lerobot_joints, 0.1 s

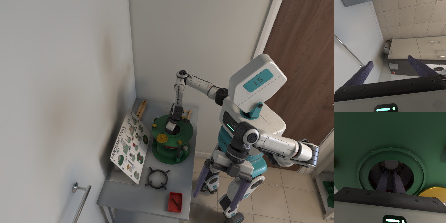R joints 87 69 -96 128 74 -88 111, 378 -316 140, 12 -15 -98, 78 62 0, 17. L joints 156 26 -132 60 -66 93 -108, 551 342 618, 48 28 -83, -76 60 -24, 128. Torso joints 390. Base. Camera 878 569 1398, -33 -62 -71, -90 44 4
{"right_j1.pos": 87.4, "right_j2.pos": 69.2, "right_j3.pos": -95.7, "right_j4.pos": 128.2, "right_j5.pos": 74.1, "right_j6.pos": -88.3, "right_j7.pos": 111.4, "right_grip.pos": 14, "left_j1.pos": 155.7, "left_j2.pos": 25.9, "left_j3.pos": -131.6, "left_j4.pos": 60.0, "left_j5.pos": -66.5, "left_j6.pos": 93.4, "left_j7.pos": -107.7, "left_grip.pos": 100, "t1.pos": 390.0, "forward.pos": 0.0, "left.pos": 0.0, "turn_left.pos": 0.0}

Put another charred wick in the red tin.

{"right_j1.pos": 87.6, "right_j2.pos": 71.3, "right_j3.pos": -94.7, "right_j4.pos": 130.1, "right_j5.pos": 74.6, "right_j6.pos": -85.5, "right_j7.pos": 92.6, "right_grip.pos": 14, "left_j1.pos": 155.8, "left_j2.pos": 25.9, "left_j3.pos": -131.6, "left_j4.pos": 60.0, "left_j5.pos": -66.5, "left_j6.pos": 93.5, "left_j7.pos": -107.6, "left_grip.pos": 100, "t1.pos": 390.0, "forward.pos": -0.1, "left.pos": 0.0, "turn_left.pos": 0.0}
